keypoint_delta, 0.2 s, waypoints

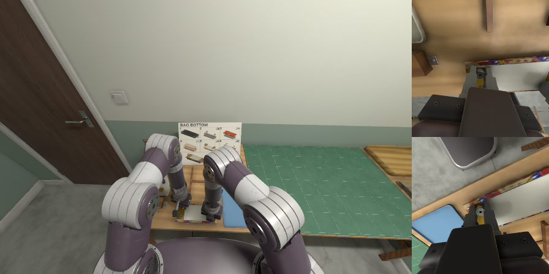R 30 837 275, 1 100 -1, -96 1 29, 18. L -124 836 334, -1 100 0, 95 1 -31, 19. Base. Camera 880, 0 69 72, 100 0 0

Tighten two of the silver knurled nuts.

R500500501485499489514499507 L500500499483500495518500507 B500500500
